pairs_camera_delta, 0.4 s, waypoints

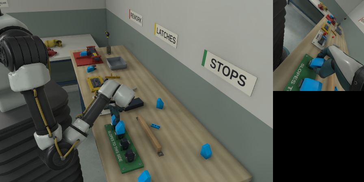R -101 134 998, -2 84 54, -35 -51 79, 24, tips 15 26 123, 22 65 125, 7 66 123, -10 43 56, -22 42 51. Base. Camera 710, 2 -85 -52

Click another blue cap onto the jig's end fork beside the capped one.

position x=+1 y=-14 z=-9 rotation rx=-0.5 ry=-0.4 rz=+0.7 grip=-15 thumb thumb_x=+3 thumb_y=+32 thumb_z=-12 index index_x=-1 index_y=-16 index_z=-5 middle middle_x=-1 middle_y=-14 middle_z=-5 ring ring_x=+0 ring_y=-1 ring_z=+0 little little_x=+0 little_y=+0 little_z=+0 | base forward=+0 left=+0 turn_left=+0.0
